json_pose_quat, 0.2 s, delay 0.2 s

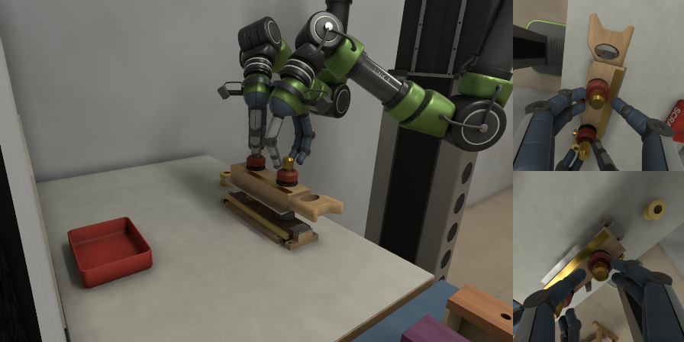R 424 -131 1006, 0 0 -100, -67 -74 0, 36, tips 0 -27 146, 12 26 147, -12 26 147. L 431 -24 1006, 0 0 -100, 100 7 0, 36, tips 0 27 146, 12 -26 147, -12 -26 147. Base. Camera 884 429 1203, -60 -73 -34, -78 63 2
{"right": {"position": [0.424, -0.131, 1.006], "rotation": [0.001, 0.933, -0.359, -0.001], "gripper": 0.036, "thumb": [0.000, -0.027, 0.146], "index": [0.012, 0.026, 0.147], "middle": [-0.012, 0.026, 0.147]}, "left": {"position": [0.431, -0.024, 1.006], "rotation": [0.001, -0.684, -0.730, 0.000], "gripper": 0.036, "thumb": [0.000, 0.027, 0.146], "index": [0.012, -0.026, 0.147], "middle": [-0.012, -0.026, 0.147]}, "base": [0.000, 0.000, 0.000]}

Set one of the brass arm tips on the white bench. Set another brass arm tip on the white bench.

{"right": {"position": [0.424, -0.132, 1.005], "gripper": 0.014, "thumb": [0.000, -0.016, 0.146], "index": [0.012, 0.015, 0.147], "middle": [-0.012, 0.015, 0.147]}, "left": {"position": [0.431, -0.024, 1.004], "gripper": 0.014, "thumb": [0.000, 0.016, 0.146], "index": [0.012, -0.015, 0.147], "middle": [-0.012, -0.015, 0.147]}}
